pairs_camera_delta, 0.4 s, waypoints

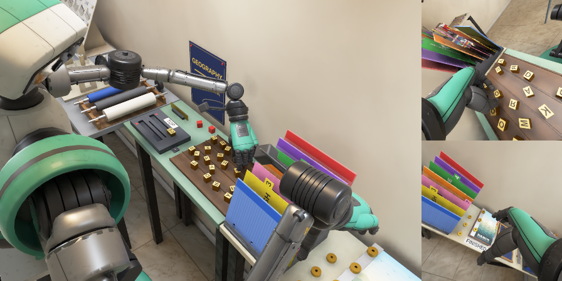R 198 162 574, 0 77 64, 82 -37 44, 96, tips 15 -12 123, 21 106 124, 4 106 125, -13 107 122, -28 104 102. L 82 72 1051, -1 77 64, -25 -62 74, 11, tips 15 -29 124, 15 -65 125, 6 -43 74, -10 -40 66, -21 -39 60. Base. Camera 1585, 0 -77 -64

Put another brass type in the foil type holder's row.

R: position x=+0 y=+0 z=+0 | L: position x=+2 y=+17 z=+8 rotation rx=+0.0 ry=-0.4 rz=-0.3 thumb thumb_x=+0 thumb_y=+0 thumb_z=+0 index index_x=+0 index_y=+0 index_z=+0 middle middle_x=+0 middle_y=+0 middle_z=+0 ring ring_x=+0 ring_y=+0 ring_z=+0 little little_x=+0 little_y=+0 little_z=+0 | base forward=+0 left=+0 turn_left=+0.0
